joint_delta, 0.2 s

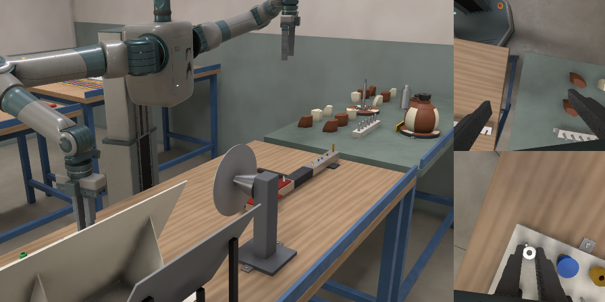R joints 90 131 -117 120 -104 68 -95, 109 -659 22, -1 0 -100, 100 -7 -1, 20. L joints 111 67 -82 120 -68 109 -123, 447 376 370, 0 0 -100, 0 100 0, 128. Torso joints 767. Base. Camera 830 -1605 648, -30 89 -33, 95 31 -1

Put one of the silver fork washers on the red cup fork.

R487512551518525534495480 L499501500501499499500500 T501 B500500500
